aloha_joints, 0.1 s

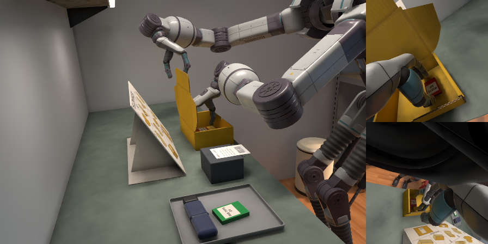R joints 100 34 -61 79 113 -111 -111, 730 -147 265, 8 20 -98, -93 37 0, 39, tips 21 28 153, 30 88 155, 6 88 154. L joints 84 25 -82 114 23 -98 93, 635 -57 48, 0 -1 -100, -98 -20 0, 65, tips 21 -14 153, 29 -98 154, 5 -100 155. Torso joints 441. Base. Camera 751 1185 489, -2 -95 -32, -100 5 -8
[1.471, 0.433, -1.434, 1.991, 0.404, -1.719, 1.619, 0.55, 0.021, -0.014, 0.153, 0.029, -0.098, 0.154, 0.005, -0.100, 0.155, 1.747, 0.597, -1.067, 1.375, 1.966, -1.932, -1.939, 0.33, 0.021, 0.028, 0.153, 0.030, 0.088, 0.155, 0.006, 0.088, 0.154, 0.441, 0.000, 0.000, 0.000]

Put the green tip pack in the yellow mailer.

[1.508, 0.454, -1.400, 2.066, 0.459, -1.785, 1.617, 0.57, 0.021, -0.012, 0.153, 0.029, -0.103, 0.154, 0.005, -0.103, 0.154, 1.748, 0.597, -1.067, 1.376, 1.966, -1.932, -1.938, 0.32, 0.022, 0.029, 0.153, 0.030, 0.087, 0.155, 0.006, 0.088, 0.154, 0.441, 0.000, 0.000, 0.000]
